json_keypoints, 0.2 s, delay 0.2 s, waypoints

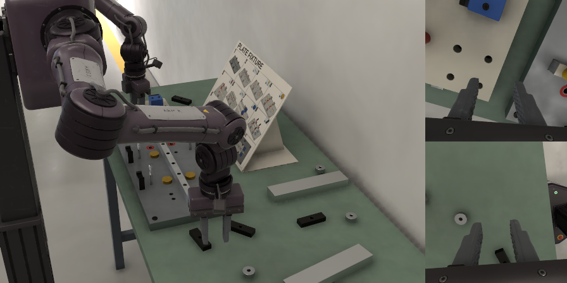R 297 -411 167, 0 0 -100, -99 17 0, 34. L 296 365 96, 1 0 -100, 26 -97 0, 42. Base. Camera -20 -1312 963, 28 82 -50, 95 -33 0
{"right": {"points": [297.5, -411.2, 287.1, 323.6, -415.8, 167.0, 270.7, -406.8, 167.1]}, "left": {"points": [295.7, 364.9, 216.1, 304.4, 334.6, 96.2, 288.4, 394.8, 96.0]}, "base": [0.0, 0.0, 0.000]}

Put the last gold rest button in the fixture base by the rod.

{"right": {"points": [297.6, -411.5, 287.1, 323.6, -415.6, 166.9, 270.6, -407.1, 167.2]}, "left": {"points": [273.4, 465.2, 215.9, 281.8, 435.1, 96.0, 266.1, 495.5, 95.9]}, "base": [-0.2, 0.2, 0.000]}
